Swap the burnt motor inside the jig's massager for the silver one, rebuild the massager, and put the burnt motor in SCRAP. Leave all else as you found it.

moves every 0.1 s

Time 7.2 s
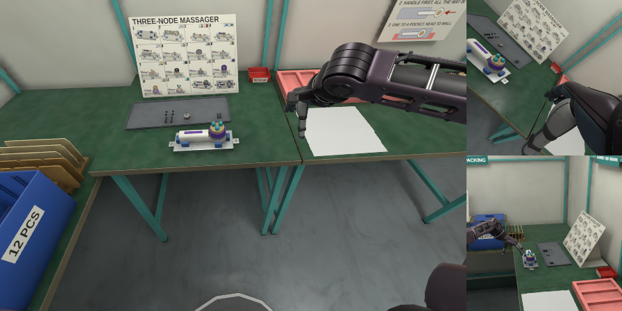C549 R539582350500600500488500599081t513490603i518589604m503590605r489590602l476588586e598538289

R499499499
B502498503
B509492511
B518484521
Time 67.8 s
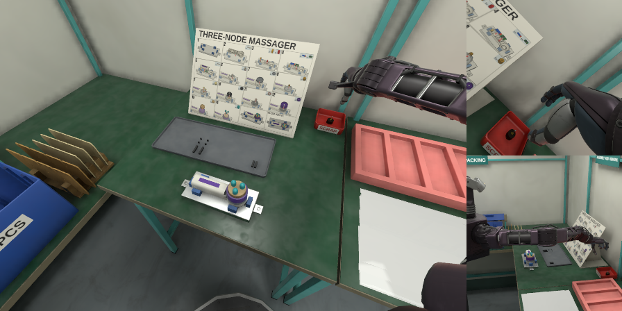C549 R585587390512593535525463589054t512506604i520573605m506573605r492533555l482532550e597542291

done
